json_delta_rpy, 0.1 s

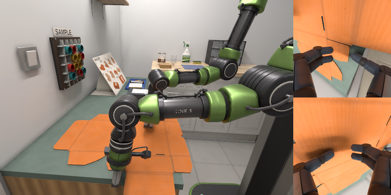R 538 -47 834, 17 40 -90, -7 91 40, 37, tips 0 -26 128, 12 28 130, -12 28 130. L 626 179 838, 12 -50 -86, 7 87 -50, 39, tips 0 29 130, 12 -27 130, -12 -27 130. Base. Camera 547 569 1240, -1 -93 -38, -100 -1 3

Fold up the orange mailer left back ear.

{"right": {"grip": 0.46, "thumb": {"thumb_x": 0.0, "thumb_y": -1.5, "thumb_z": 0.1}}, "left": {"position": {"x": 0.3, "y": -2.1, "z": -0.4}, "grip": 0.32}}
